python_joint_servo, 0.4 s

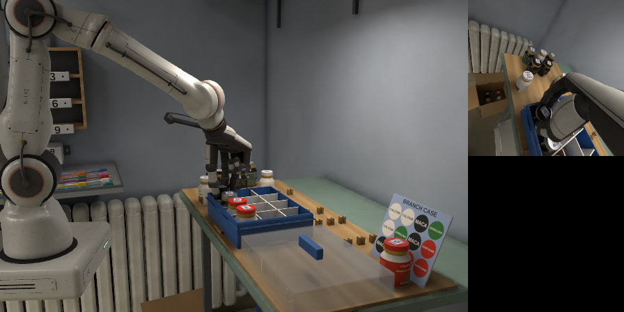R joints -12 0 123 33 47 -93, 497 213 98, -1 0 -100, 47 88 -1, 48, tips 21 32 176, 34 101 178, 9 101 178, -14 56 92, -30 55 83. Torso joints 468. Base. Camera 492 -1003 446, 3 98 -21, 100 -3 -1
arm.servo_j([-0.212, -0.001, 2.153, 0.568, 0.823, -1.617])
arm.gripper.move(0.048)
arm.move_thumb(0.021, 0.032, 0.176)
arm.move_index(0.034, 0.101, 0.178)
arm.move_middle(0.009, 0.101, 0.178)
arm.move_ring(-0.014, 0.056, 0.092)
arm.move_little(-0.030, 0.055, 0.083)
torso.move(0.468)
base.move(0.000, 0.000, 0.000)

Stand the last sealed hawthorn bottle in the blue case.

arm.servo_j([-0.209, -0.019, 2.135, 0.531, 0.855, -1.592])
arm.gripper.move(0.052)
arm.move_thumb(0.021, 0.029, 0.176)
arm.move_index(0.034, 0.104, 0.178)
arm.move_middle(0.009, 0.104, 0.178)
arm.move_ring(-0.014, 0.056, 0.093)
arm.move_little(-0.030, 0.055, 0.085)
